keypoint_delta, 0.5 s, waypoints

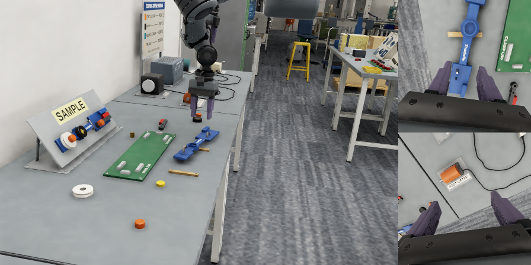R 51 202 1926, -9 100 -2, 51 6 86, 94. L 33 393 1302, -1 100 -4, -94 0 34, 48. Base. Camera 508, 2 33 94, 100 -6 0

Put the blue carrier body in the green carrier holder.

R500500500 L499596496500499501500499501 B500500500
